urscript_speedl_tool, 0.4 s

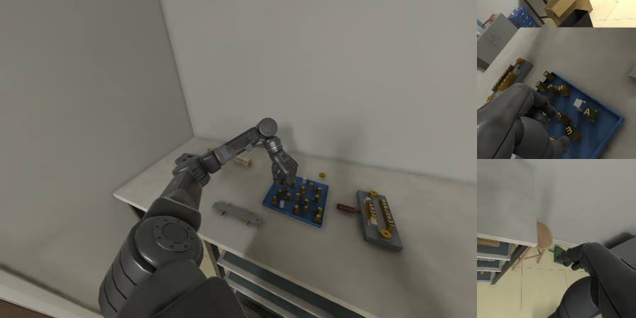R 457 261 -246, 0 100 0, 82 0 57, 96, tips 15 -12 123, 21 106 124, 4 106 125, -13 107 122, -28 104 102. L 135 441 445, 0 100 0, -63 0 78, 10, tips 15 -30 124, 15 -66 125, 6 -44 74, -10 -40 66, -21 -39 60. Base. Head 56 32. Camera 502, -4 57 82, 100 7 0

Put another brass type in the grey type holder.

speedl(in_tool([0.000, 0.000, 0.000, 0.00, 0.00, 0.00]), a=5) # right
rq_move(0) # right
set_thumb([0.000, 0.000, 0.000]) # right
set_index([0.000, 0.000, 0.000]) # right
set_middle([0.000, 0.000, 0.000]) # right
set_ring([0.000, 0.000, 0.000]) # right
set_little([0.000, 0.000, 0.000]) # right
speedl(in_tool([0.015, 0.001, 0.042, 0.00, 0.00, 0.00]), a=5) # left
rq_move(227) # left
set_thumb([0.000, 0.000, 0.000]) # left
set_index([0.000, 0.000, 0.000]) # left
set_middle([0.000, 0.000, 0.000]) # left
set_ring([0.000, 0.000, 0.000]) # left
set_little([0.000, 0.000, 0.000]) # left
set_base([0.000, 0.000, 0.000])
set_head([0.00, 0.00])
